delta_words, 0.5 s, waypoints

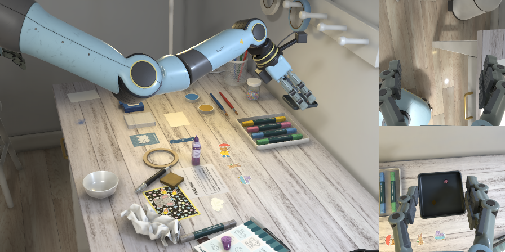R 303 625 1250, 65 76 8, 23 -10 -97, 67. L -591 773 1678, 21 89 40, 93 -30 19, 104. Camera 1613, 1 50 87, 100 -3 0

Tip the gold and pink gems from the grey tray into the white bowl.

R left 105 down 36 near 5 cw 20 close 11 L right 0 tipaway 0
